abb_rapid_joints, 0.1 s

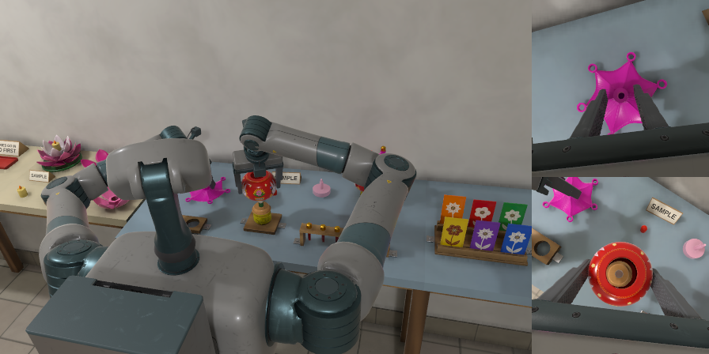R joints 87 15 -75 106 -112 94 63, 629 49 144, 39 17 -91, 40 -92 0, 102. L joints 74 45 -70 93 -117 78 38, 762 290 38, 44 -6 -90, -14 -99 0, 48. Torso joints 573. Base. Camera -435 -322 928, 79 26 -56, 26 -96 -8
T_ROB_R: MoveAbsJ [87.2,15.2,-74.9,105.5,-111.9,93.6,63.0], vmax, fine, tool0;
T_ROB_R: g_MoveTo 102.1;
T_ROB_L: MoveAbsJ [73.6,44.5,-69.6,92.7,-117.4,78.0,37.7], vmax, fine, tool0;
T_ROB_L: g_MoveTo 47.7;
Set_torso [572.5];
Set_base [0.0,0.0,0.0];

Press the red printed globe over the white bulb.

T_ROB_R: MoveAbsJ [86.7,15.5,-75.2,105.8,-112.4,93.3,63.1], vmax, fine, tool0;
T_ROB_R: g_MoveTo 92.2;
Set_base [0.1,-0.3,0.0];
